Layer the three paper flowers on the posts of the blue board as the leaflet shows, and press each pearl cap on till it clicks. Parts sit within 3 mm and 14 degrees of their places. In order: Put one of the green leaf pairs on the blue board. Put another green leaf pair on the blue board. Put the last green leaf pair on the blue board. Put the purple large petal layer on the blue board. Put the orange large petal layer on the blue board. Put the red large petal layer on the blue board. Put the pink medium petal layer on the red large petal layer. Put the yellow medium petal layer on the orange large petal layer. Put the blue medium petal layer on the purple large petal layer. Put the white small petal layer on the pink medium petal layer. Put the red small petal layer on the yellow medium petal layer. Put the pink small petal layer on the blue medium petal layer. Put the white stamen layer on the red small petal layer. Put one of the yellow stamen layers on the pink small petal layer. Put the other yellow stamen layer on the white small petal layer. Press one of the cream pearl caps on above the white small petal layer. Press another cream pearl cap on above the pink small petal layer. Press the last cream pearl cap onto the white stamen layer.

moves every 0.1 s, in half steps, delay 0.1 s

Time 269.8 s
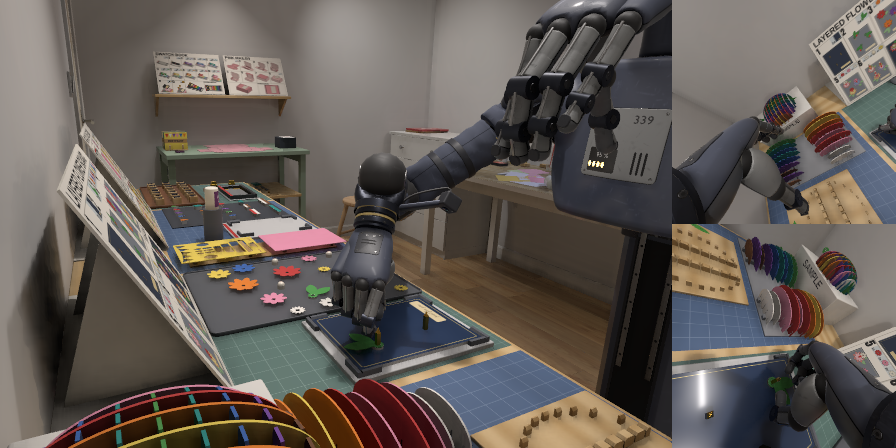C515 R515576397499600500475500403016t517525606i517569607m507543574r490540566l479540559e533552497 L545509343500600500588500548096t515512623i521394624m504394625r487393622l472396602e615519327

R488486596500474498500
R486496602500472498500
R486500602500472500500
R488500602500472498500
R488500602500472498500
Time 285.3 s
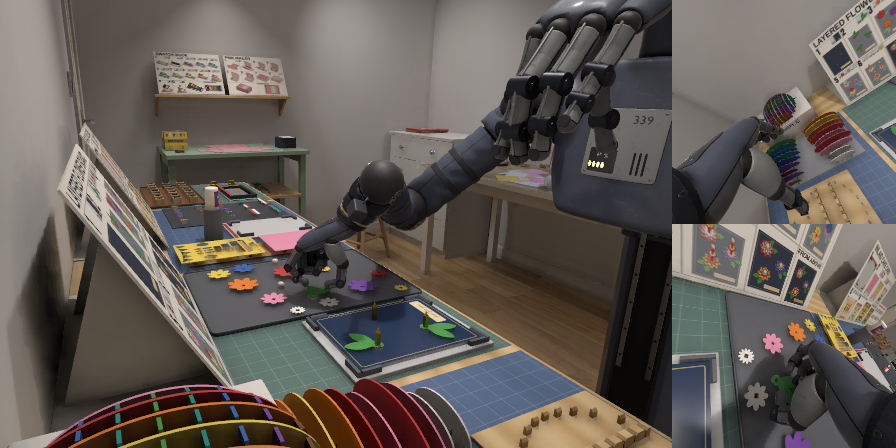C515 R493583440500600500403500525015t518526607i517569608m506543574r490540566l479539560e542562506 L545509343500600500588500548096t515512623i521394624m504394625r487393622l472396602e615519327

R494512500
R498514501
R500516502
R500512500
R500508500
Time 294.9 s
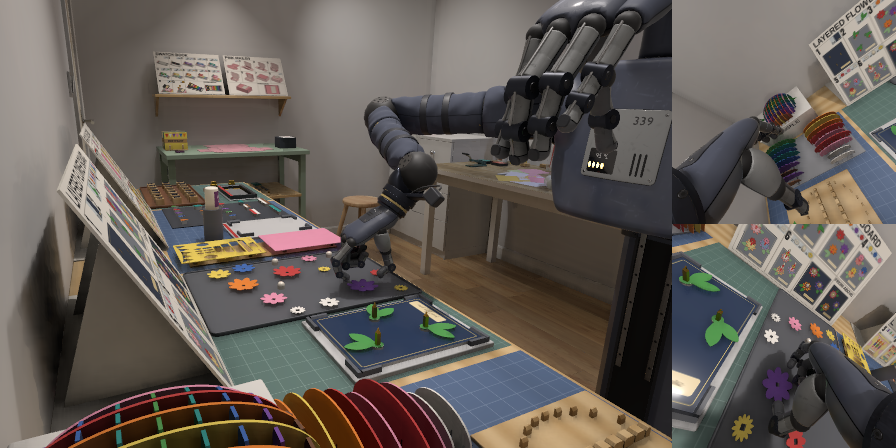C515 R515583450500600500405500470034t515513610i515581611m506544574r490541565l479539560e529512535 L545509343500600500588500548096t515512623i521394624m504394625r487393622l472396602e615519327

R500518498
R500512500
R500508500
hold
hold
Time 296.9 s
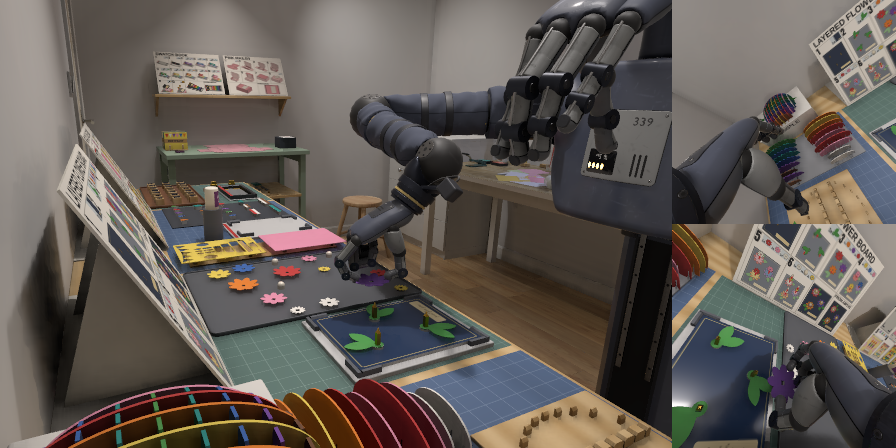C515 R516574422500600500401500487024t516519606i516575608m507544567r490541560l479540555e520511505 L545509343500600500588500548096t515512623i521394624m504394625r487393622l472396602e615519327

R503510457500508500500m500500499r500501499l500501499
R502512478
R500508492
hold
hold
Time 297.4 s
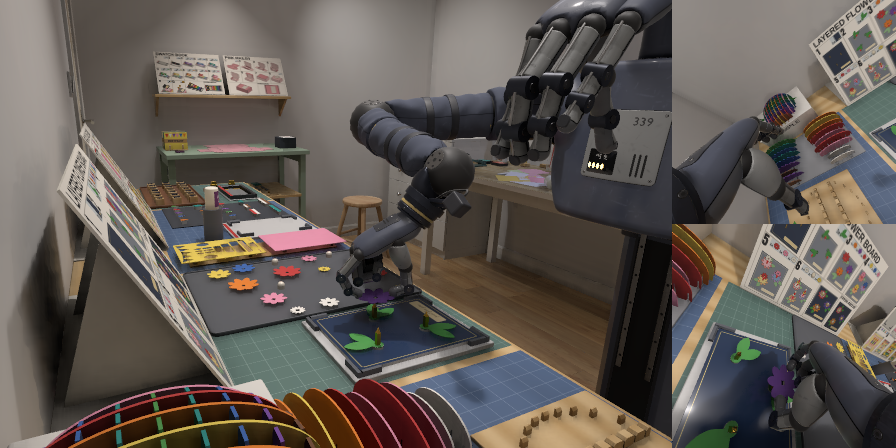C515 R517576414500600500400500492024t516519606i516575608m507544566r490542559l478541554e520514493 L545509343500600500588500548096t515512623i521394624m504394625r487393622l472396602e615519327

hold
hold
R500500500
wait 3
R500502502500498500500
R500504502
R500508502
R500510500
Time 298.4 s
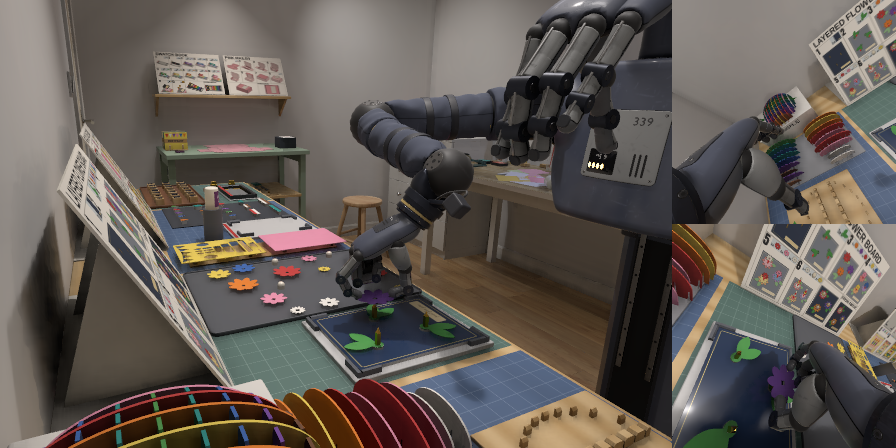C515 R517577414500600500400500491024t516519606i516575608m507544566r490542559l478541554e520514493 L545509343500600500588500548096t515512623i521394624m504394625r487393622l472396602e615519327

R502512500
R502512500e500500498
R500510500
R500510500
R500512500
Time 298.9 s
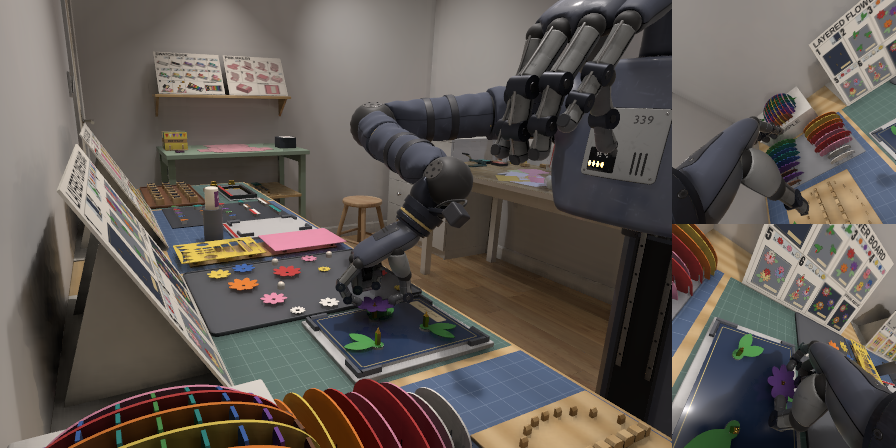C515 R517580414500600500400500491024t516520606i516575608m507544566r490542559l478541554e520515493 L545509343500600500588500548096t515512623i521394624m504394625r487393622l472396602e615519327

R500512500
R500510500
R500510500
R502510500
hold
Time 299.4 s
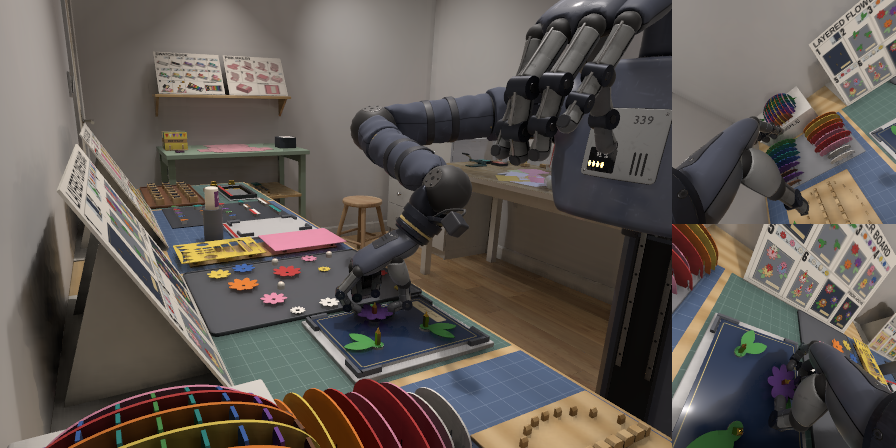C515 R517583414500600500400500491024t516520606i516575608m507544566r490542559l478541554e520517493 L545509343500600500588500548096t515512623i521394624m504394625r487393622l472396602e615519327

R500500500
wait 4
Rt500502500
Rt500500501i500500501m500500503r500500502l500500502
Rt499496502i499504502m500500506r500500504
Rt499494503i499506503m500500506r500499503l501498504
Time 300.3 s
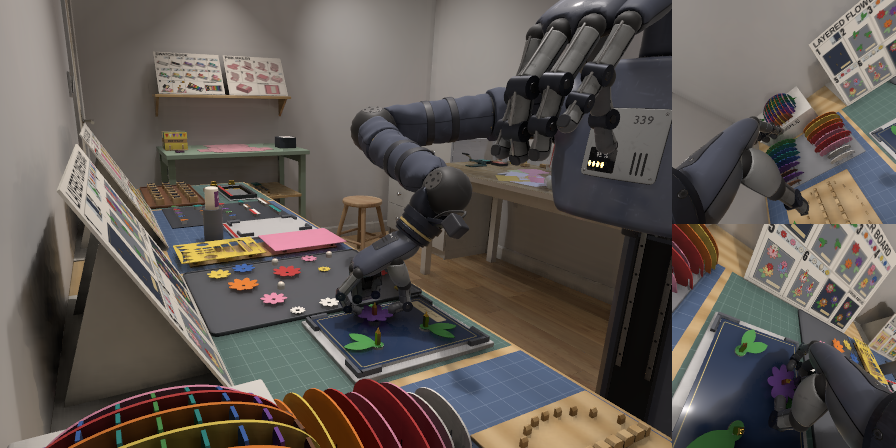C515 R517583414500600500400500491025t516519607i516574608m507544568r490541560l478541555e520517493 L545509343500600500588500548096t515512623i521394624m504394625r487393622l472396602e615519327

Rt499494503i499506503m500500505l501498504
Rr499500502
R500496500i500501500r500500502l500500502
R500484500r500500502
R495472503500498500500r500500502
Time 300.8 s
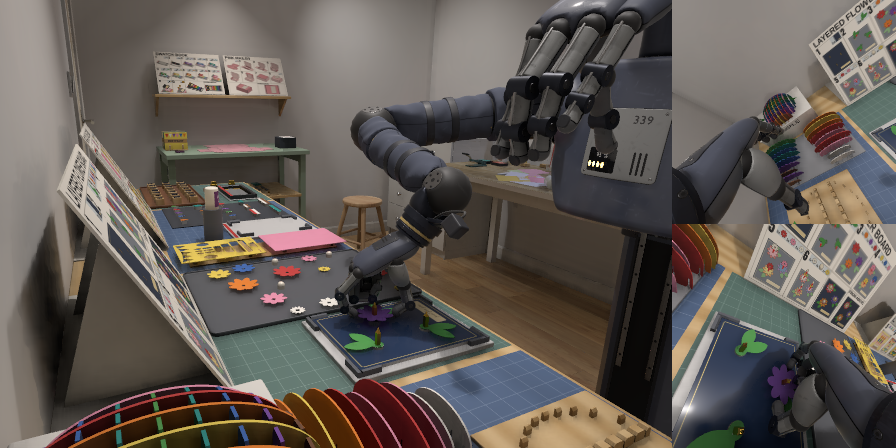C515 R517583414500600500400500491034t515513610i515581611m507544574r490541564l479539559e520517493 L545509343500600500588500548096t515512623i521394624m504394625r487393622l472396602e615519327

R485462509500496500500
R468460521500496500500e497470534
R443468535500494500500r500499501e500474558
R424482548500492500500e503480567
R414494554500490500500e507484570
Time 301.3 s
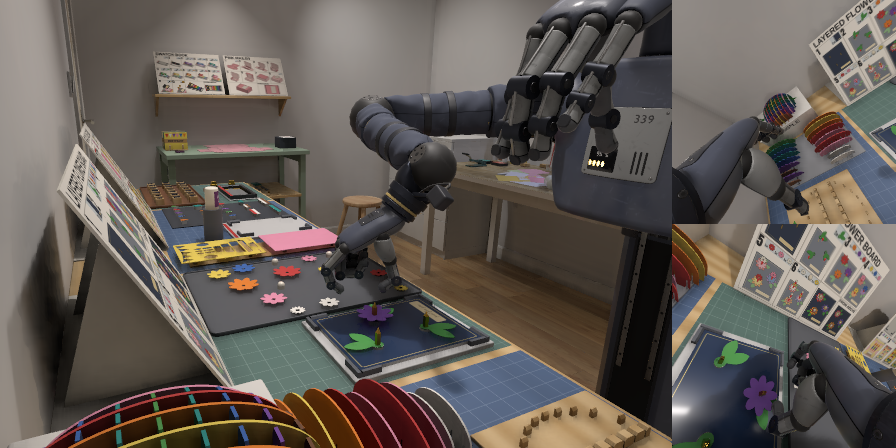C515 R510574419500600500401500488034t515513610i515581611m507544574r490541566l479539560e520511500 L545509343500600500588500548096t515512623i521394624m504394625r487393622l472396602e615518327

R412498554500490500500
R410498553500490502500
R411500556498490501500
R411500556498490500500e512496542
R411502556500490500500e511494536
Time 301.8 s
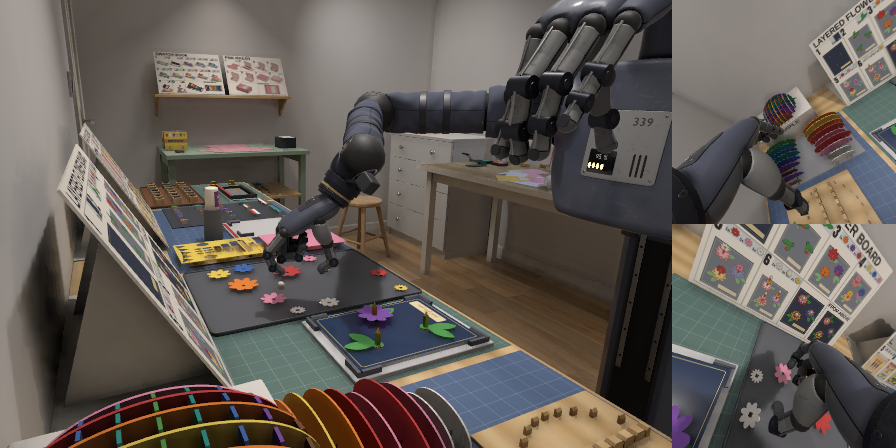C515 R485573433500600500402500478034t515513610i515581611m507544574r490540566l479539559e522510518 L545509343500600500588500548096t515512623i521394624m504394625r487393622l472396602e615519327

R412506554500492502500e508498525
R419514549500492502500
R434526539500492502500
R455536530500494500500
R478532515500496500500
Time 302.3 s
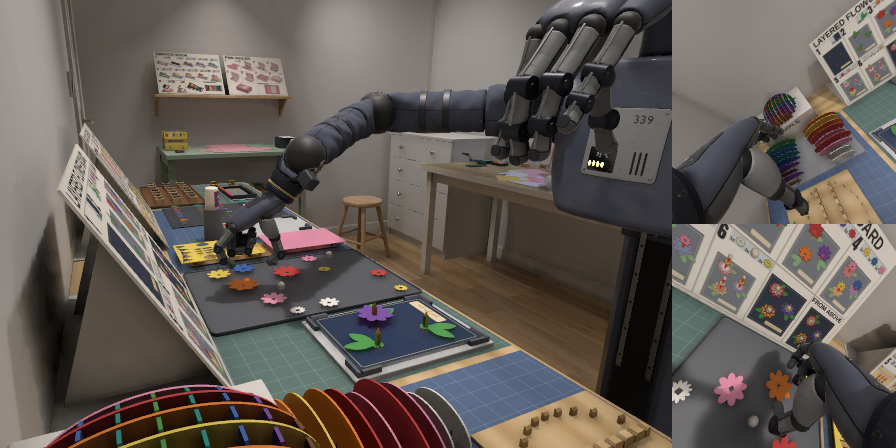C515 R462577447500600500405500470034t515513610i515581611m507544574r490540566l479539559e524510524 L545509343500600500588500548096t515512623i521394624m504394625r487393622l472396602e615519327

R493522504
R500510500
hold
hold
hold
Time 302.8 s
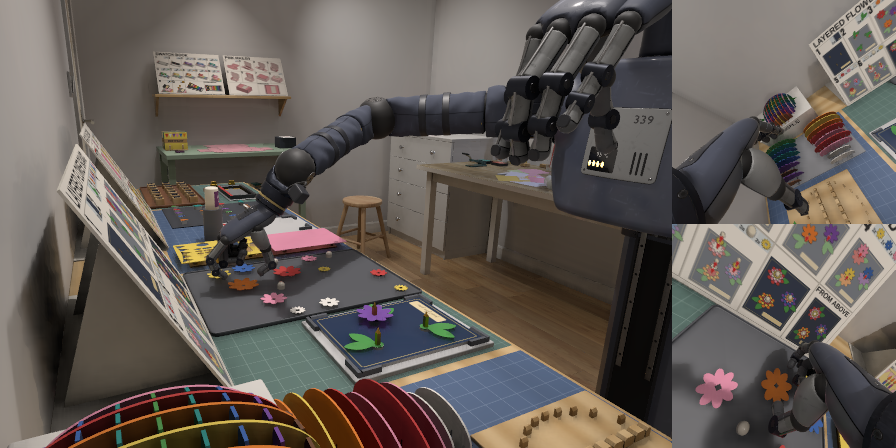C515 R459582449500600500405500468034t515513610i515581611m507544574r490540566l479539559e524513523 L545509343500600500588500548096t515512623i521394624m504394625r487393622l472396602e615519327

hold
R500500500
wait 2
R502510499500498500500
R502518499
R502520500
R500516500
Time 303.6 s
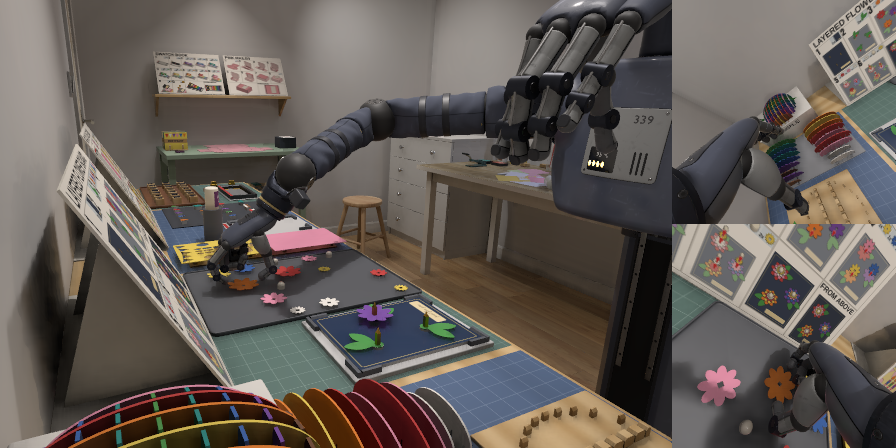C515 R459584449500600500406500467034t515513610i515581611m507544574r490540566l479539559e524513523 L545509343500600500588500548096t515512623i521394624m504394625r487393622l472396602e615519327

R500512500
R500508498
hold
R502502500
Rt501504497i501496497
Rt501505497i501495497
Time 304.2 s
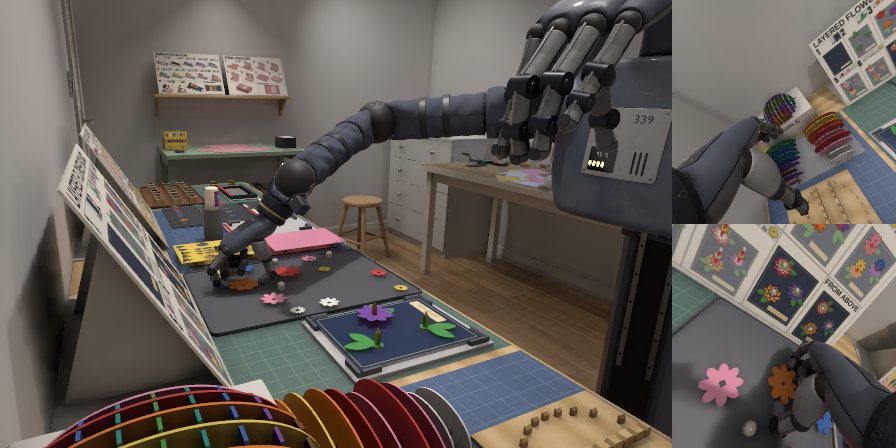C515 R460587448500600500406500467034t515513610i515581611m507544574r490540566l479539559e524515522 L545509343500600500588500548096t515512623i521394624m504394625r487393622l472396602e615519327

R500500500t501504497i501495498
R500492500t501504498i501497499
R500482500t501504499
R502466499500498500500t500502499i500497499m500500499r500500499
R510454494500494500500t500502500i500497499m500500497r500500497l500500497e501476511
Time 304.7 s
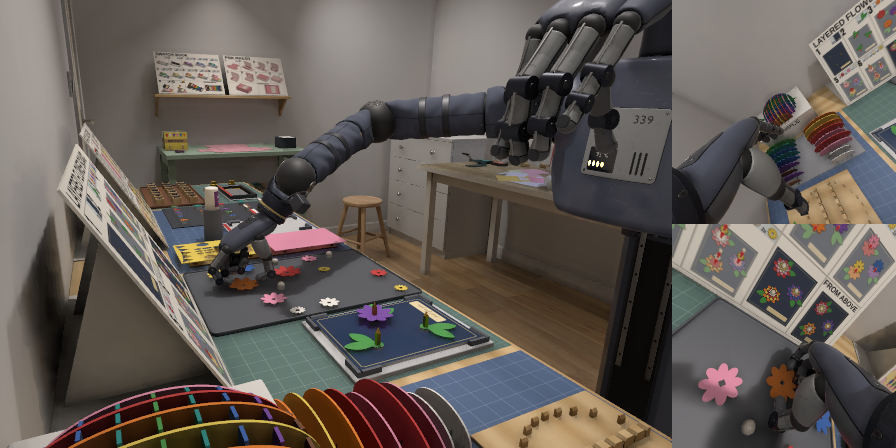C515 R460585449500600500406500467025t516519606i517575608m507544574r490540566l479539559e524514523 L545509343500600500588500548096t515512623i521394624m504394625r487393622l472396602e615519327

R531450483500490500500t500502500e504472516
R553454470500486500500t500503501i500496501m500500501r500500501l500500501
R571468458500484500500i500496501
R584488454500484500500t501504500i501496501
R589496451500484500500i501495500
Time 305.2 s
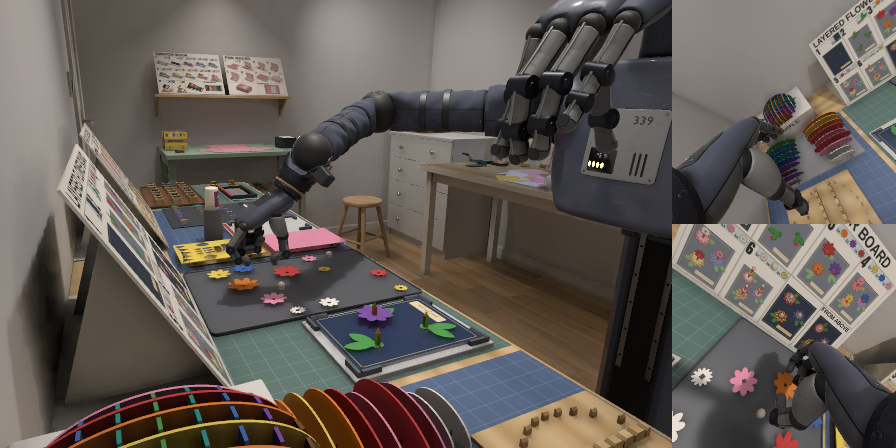C515 R473573441500600500410500456018t516523607i517569608m507544574r490540566l478539559e525509526 L545509343500600500588500548096t515512623i521394624m504394625r487393622l472396602e615519327

R589500451500484498500t501503500i501495500e496496491
R589500451500484498500t500503500i500495500e493498480
R589500451500484500500t500503500i500495500e491498477
R590500449500482500500t500503500i500495500
R590500449500482498500t500503500i500495500
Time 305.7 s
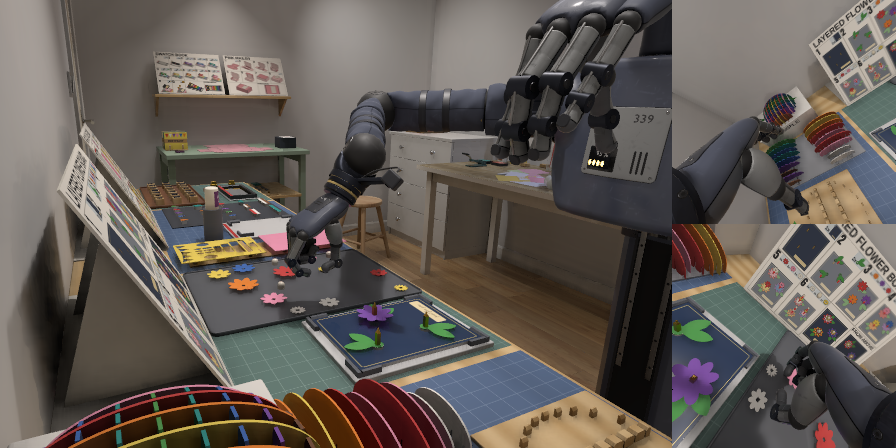C515 R496573429499600500417500444010t517528607i518563608m507544574r490540566l478539560e524509522 L545509343500600500588500548096t515512623i521394624m504394625r487393622l472396602e615519327

R589500451500484498500t500503500i500495500
R589500451500484500500t500504500i500495500
R589500451500484500500t501504500i501495500e488502449
R587502452500484498500t501504500i501495500e489500446
R575504457500486500500t500504500e493508447
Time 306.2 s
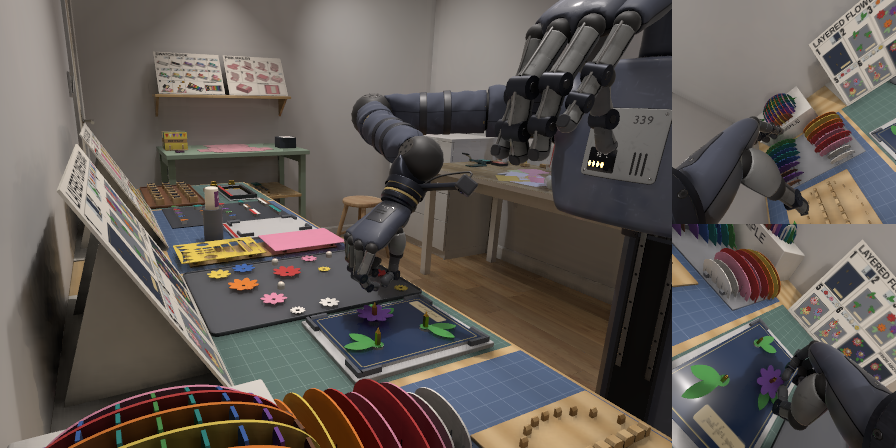C515 R521573416500600500427500432001t517533607i519555608m507544574r490540566l478539560e521510511 L545509343500600500588500548096t515512623i521394624m504394625r487393622l472396602e615519327

R563508465498488500500i500497499e495508453
R543510476499490498500t500504499e497506470
R524510488500494500500e501512480
R510506494500498500500t500505500e500506492
hold
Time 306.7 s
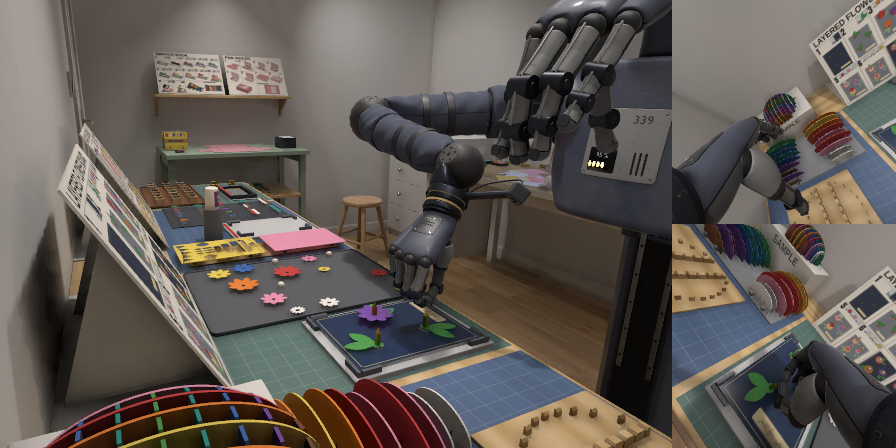C515 R536575407500600500435500424000t518538606i519551608m507544574r490540566l478539560e520513499 L545509343500600500588500548096t515512623i521394624m504394625r487393622l472396602e615518327

R500502500t500502500
Rt501502498i501497498m500500499r500500499l501500499
Rt501503497i501496498m500500497r500500497l501500497
hold
Rt500503498m500500497r500500497l500500497
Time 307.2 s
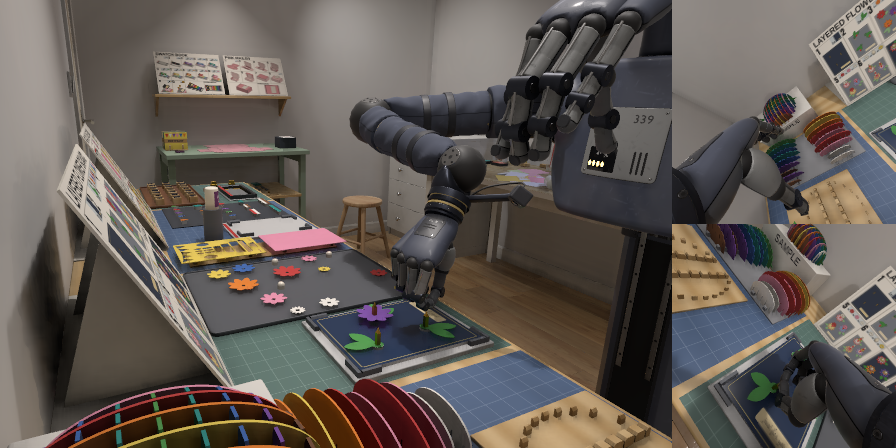C515 R536576407500600500435500424000t518540606i520551607m507544572r490540564l479539558e520513499 L545509343500600500588500548096t515512623i521394624m504394625r487393622l472396602e615519327

Rm500500497r500500497l500500498
Rm500500497l500500498
Rm500500497r500501498l500501498
R500498502t500502499
R493494504500502500500t500496502i499505501m500500501r500501501l500500501
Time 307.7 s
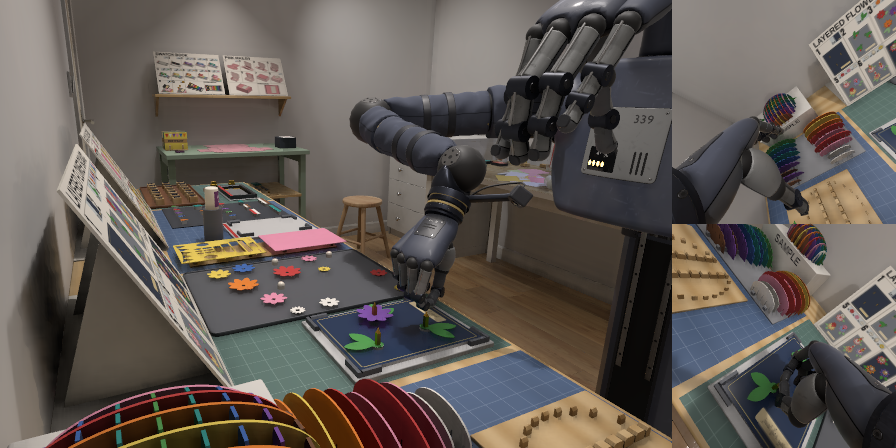C515 R536576407500600500435500424000t518540606i520551608m507544567r490540560l479540554e520513500 L545509343500600500588500548096t515512623i521394624m504394625r487393622l472396602e615519327

R483488510500504500500t498484505i497519503m500500504r500500502l500499503
R466488520500506500500t496476503i496526503m499500506r500498503l500499504
R449490528500510500500t498479502i496523502m499500505r500499503l500499504
R430494538500514500500t499487500i498513500m500500503l500500502
R418498547500516500500t501495500r500500502l501500501
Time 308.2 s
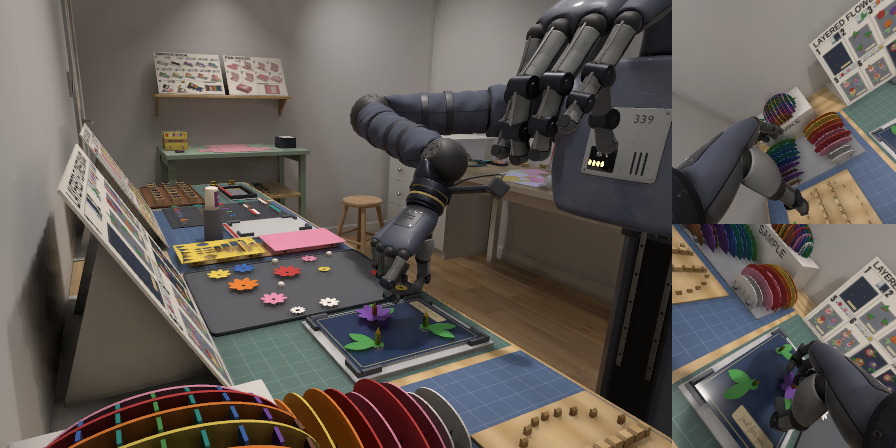C515 R524573413500600500429500430031t515515610i515579611m506544574r490539564l478539559e520511508 L545509343500600500588500548096t515512623i521394624m504394625r487393622l472396602e615519327

R411500549500516500500r500501502e510490556
R408500551500516500500e511488546
R408498553500518500500e511492544
R406500554500518500500e511498536
R406500552500518502500e510498532
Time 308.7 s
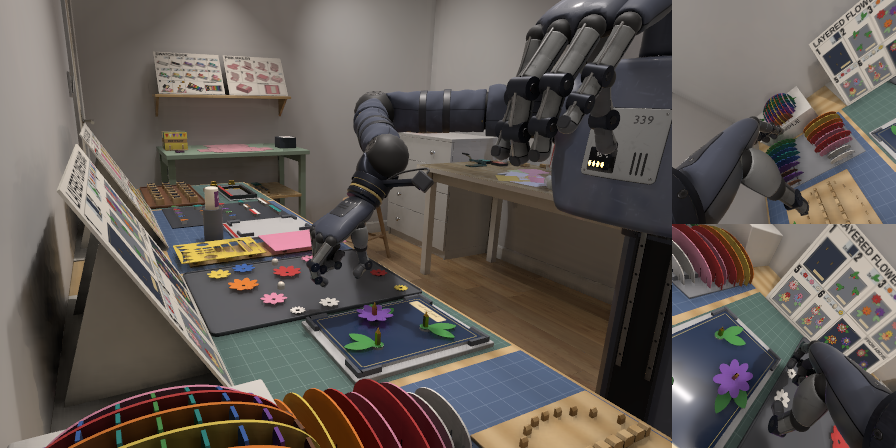C515 R498573427501600500418500442034t516513610i515581611m506544574r491540566l479539559e523509521 L545509343500600500588500548096t515512623i521394624m504394625r487393622l472396602e615519327

R408500553500518502500e507496520
R406498552502518500500
R406500552500518500500
R408502551500518502500
R412510552500518502500
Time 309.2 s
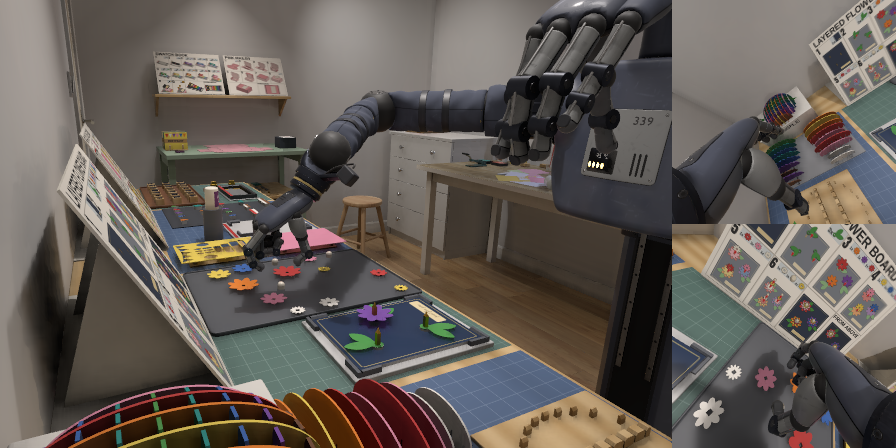C515 R472574442500600500410500457034t516513610i515581611m506544574r491540566l479539559e525509526 L545509343500600500588500548096t515512623i521394624m504394625r487393622l472396602e615519327

R426522541500516500500
R445534529500512500500e495510486
R469534515501508502500e497508489
R490526508501506502500e498508493
R500514502
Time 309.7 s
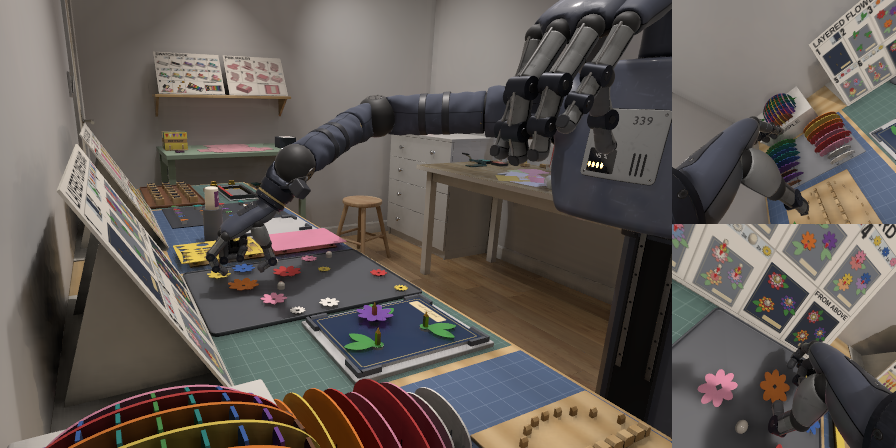C515 R459581448500600500406500467034t516513610i515581611m506544574r491540566l479539559e524511524 L545509343500600500588500548096t515512623i521394624m504394625r487393622l472396602e615519327

R500504500
R500502500
hold
hold
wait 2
R502508500500498500500
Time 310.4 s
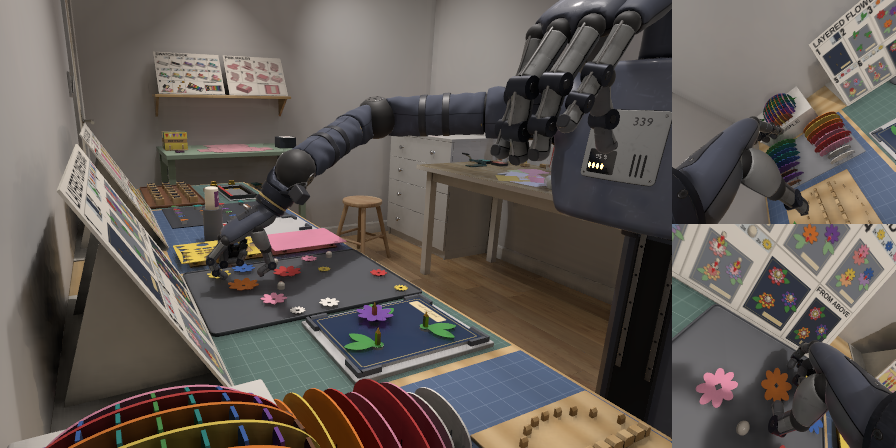C515 R459582449500600500405500467034t516513610i515581611m506544574r491540566l479539559e524512523 L545509343500600500588500548096t515512623i521394624m504394625r487393622l472396602e615519327

R502516499
R500520498500498500500
R500518500
R502514500
R500508500
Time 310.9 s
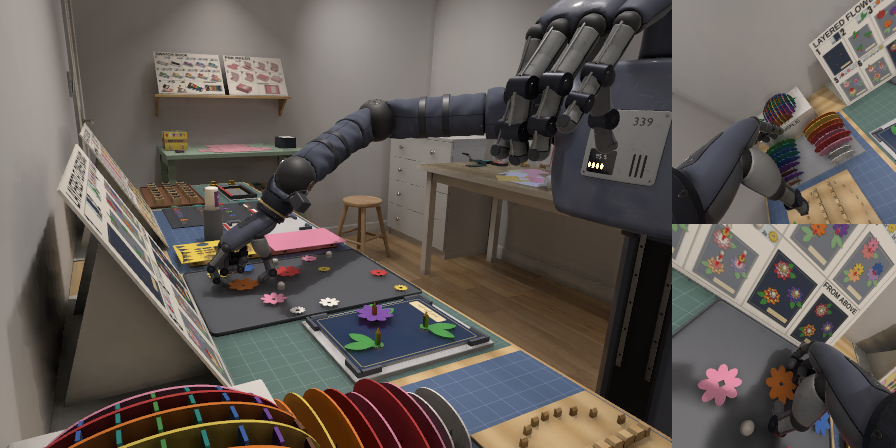C515 R459586449500600500406500466034t516513610i515581611m506544574r491540566l479539559e524514523 L545509343500600500588500548096t515512623i521394624m504394625r487393622l472396602e615519327

hold
R500502500
Rt501504497i501496497
Rt501505497i501495497
R500500500i501495498
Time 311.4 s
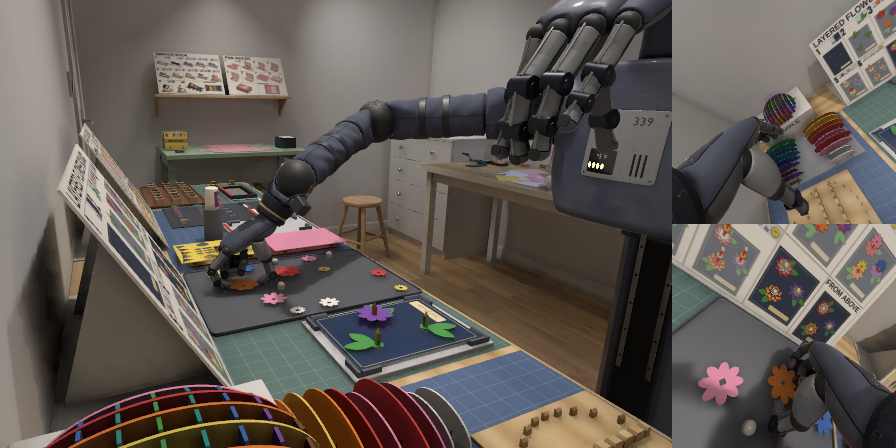C515 R459587449500600500406500466031t516515609i516578609m506544574r491540566l479539559e524514522 L545509343500600500588500548096t515512623i521394624m504394625r487393622l472396602e615519327

R500492500t500503499i501496500
R502480499i500499499
R505466497500498500500t500504499i500497499m500500499r500500499l500500499
R510456494500494500500t500504499i500497499m500500497r500500497l500500498
R529452485500490500500l500500497
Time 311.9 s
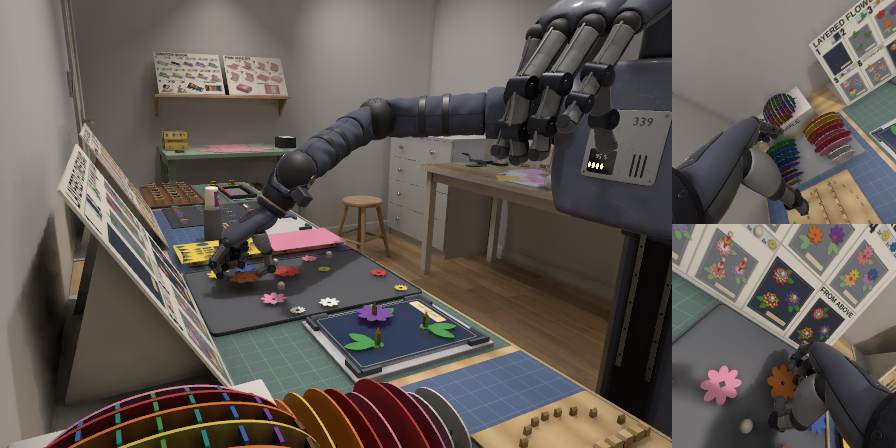C515 R460582448500600500406500465025t516519607i516575607m506544573r491540565l479539559e524513523 L545509343500600500588500548096t515512623i521394624m504394625r487393622l472396602e615519327

R553454472500488500500m500500497r500500497e503476511
R572468461500484500500m500500497r500500497l500500498e503480511
R584484454500484500500m500500497l500501498e500490500
R589498451500484498500
R588498448499484498500m500500498r499501498l500501498
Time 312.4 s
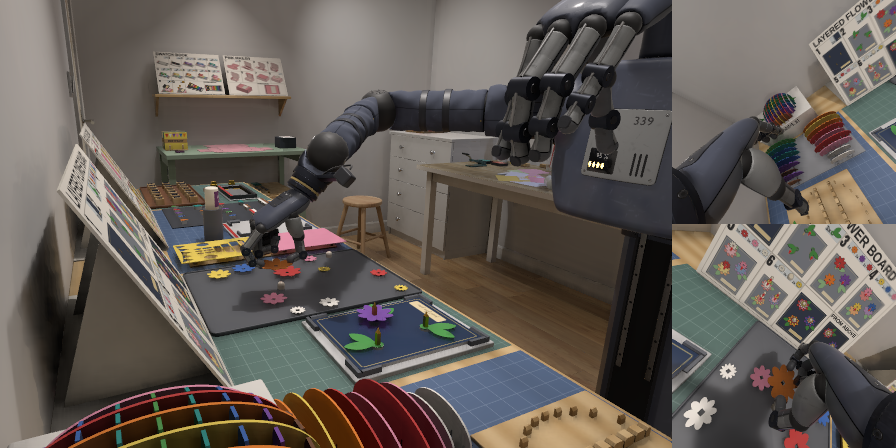C515 R478573438499600500412499453024t516520607i516575608m506544568r491540561l479540555e525509526 L545509343500600500588500548096t515512623i521394624m504394625r487393622l472396602e615519327

R589502451500484498500
R589500451500484500500
R589500451500484500500e490500473
R589500451500484498500e489496464
R589500451500484498500e488498458
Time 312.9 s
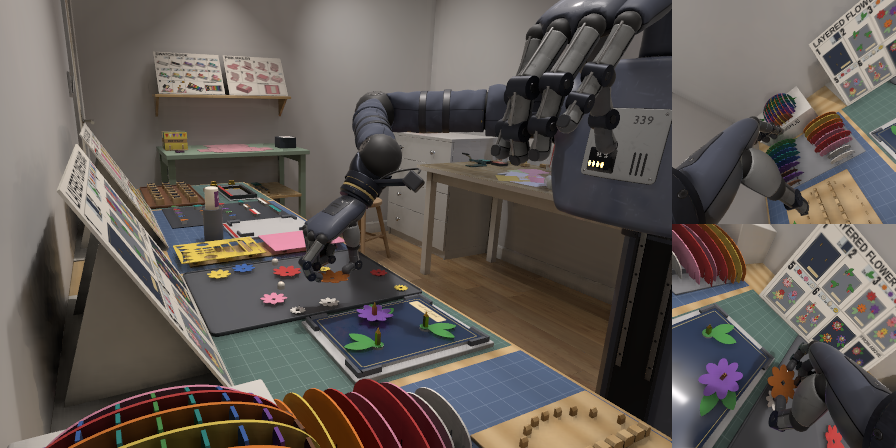C515 R505573424500600500421500439024t516520607i516575608m506544567r490541559l478540554e522509519 L545509343500600500588500548096t515512623i521394624m504394625r487393622l472396602e615519327

R589500451500482500500
R589502451500482500500
R587502450500484498500
R575504455500486498500
R563506465500488500500e495508453
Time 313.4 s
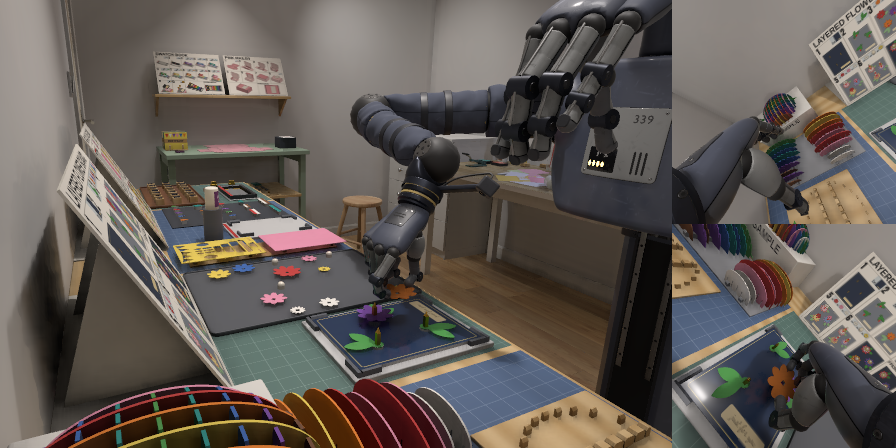C515 R529574411500600500432500427024t516520607i516575608m506544567r490541559l478540554e520512505 L545509343500600500588500548096t515512623i521394624m504394625r487393622l472396602e615519327

R543510478500492500500e498506467
R524510488498496500500e499502481
R509508496e500504494
R502504499
hold
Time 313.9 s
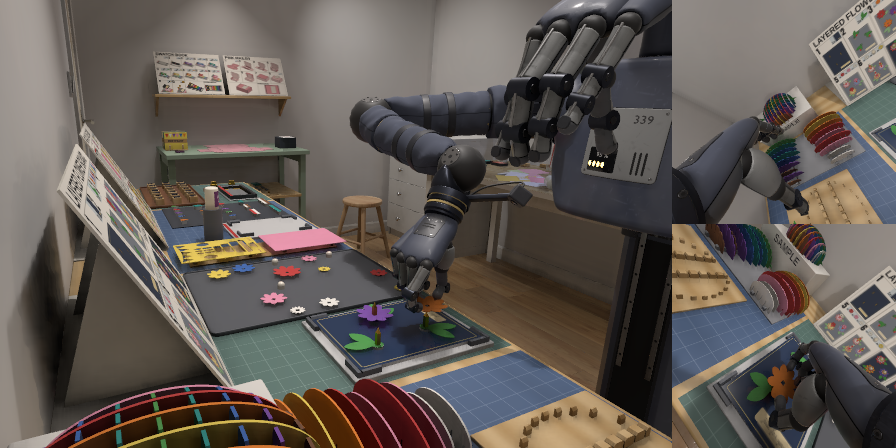C515 R535576407500600500434500425024t516520607i516575608m506544567r490541559l478540554e520513500 L545509343500600500588500548096t515512623i521394624m504394625r487393622l472396602e615519327

hold
hold
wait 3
R500500502500498500500
R500504502
R500508500
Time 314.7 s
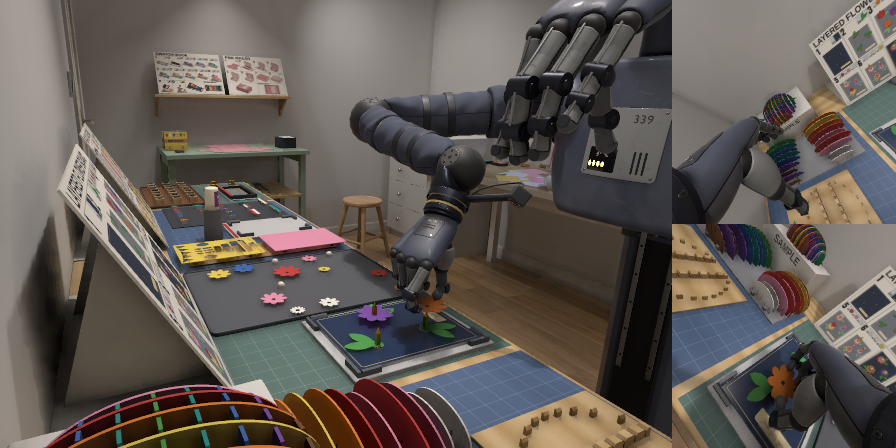C515 R535576407500600500435500424024t516520607i516575608m506544567r490541559l478540554e520513500 L545509343500600500588500548096t515512623i521394624m504394625r487393622l472396602e615519327

R500510500
R500512500
R500512500
R500510500
R500510500
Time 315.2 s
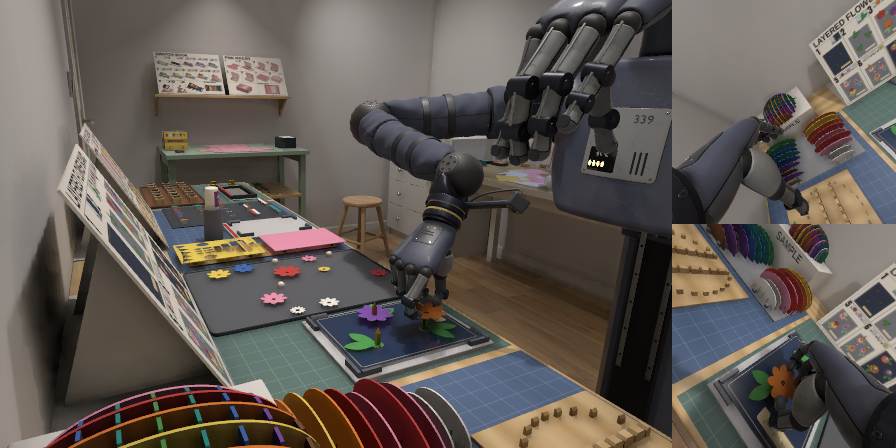C515 R535579407500600500435500424024t516520607i516575608m506544567r490541559l478540554e520515500 L545509343500600500588500548096t515512623i521394624m504394625r487393622l472396602e615519327

R500512500
R500512500
R502510500
R502510500
R500510500
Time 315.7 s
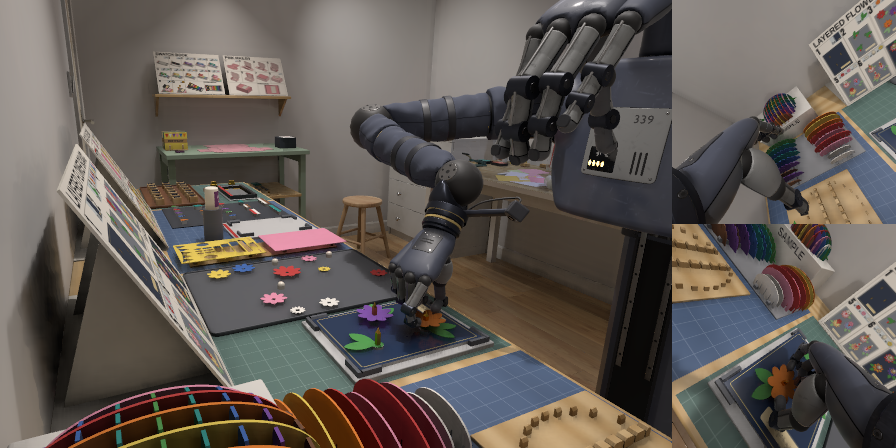C515 R535582407500600500435500424024t516519607i516575608m506544567r490541559l478540554e520517500 L545509343500600500588500548096t515512623i521394624m504394625r487393622l472396602e615519327

hold
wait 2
Rr500501500
Rt500500501i500500501m500500502r500500502l501500502
Rt499496502i499504502m500500506l501499504
Rt499494503i499506503m500500506r500497504l500499503
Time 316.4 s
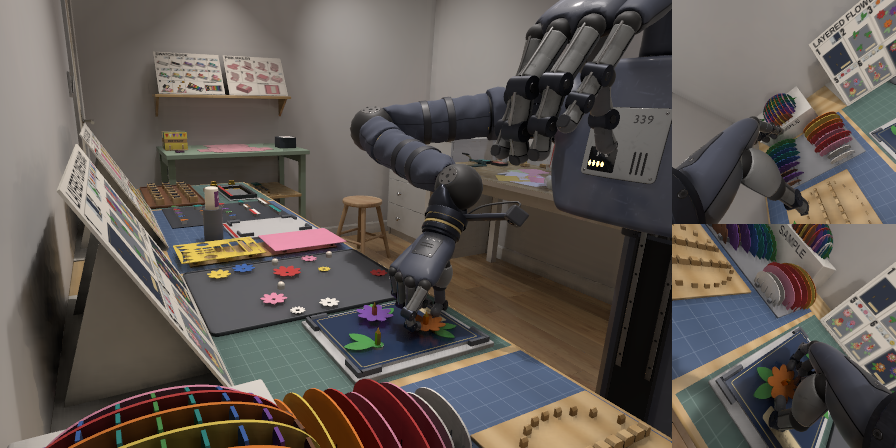C515 R535583407500600500435500424024t516519607i516575608m506544567r490541560l478540554e520517500 L545509343500600500588500548096t515512623i521394624m504394625r487393622l472396602e615519327

Rt499494502i499506502m500500505r500498504
Rl500500502
R500496502i500501500
R500484502r500501501
R497472503500502500500r500501501l500500501
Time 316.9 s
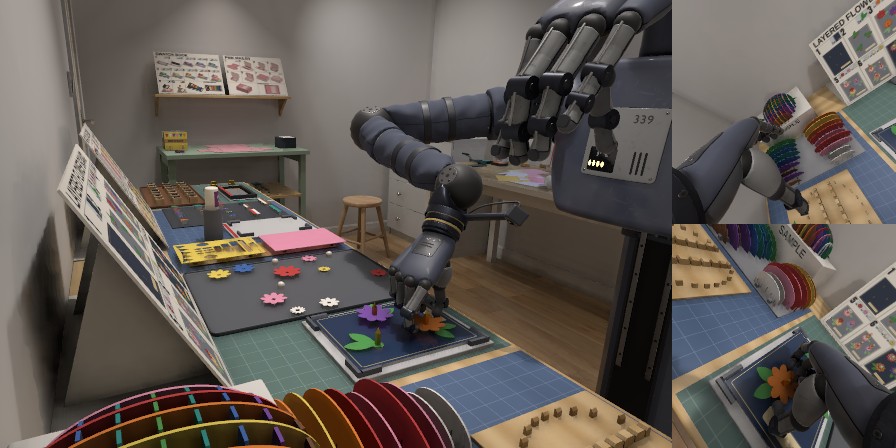C515 R535583407500600500435500424034t515513609i515581611m506544574r490539565l478539558e520517500 L545509343500600500588500548096t515512623i521394624m504394625r487393622l472396602e615519327

R486462513502508500500
R472460530502514500500e498468531
R452470552500518500500l501500501e504474557
R435484568500522500500e510482575
R427494576500524500500
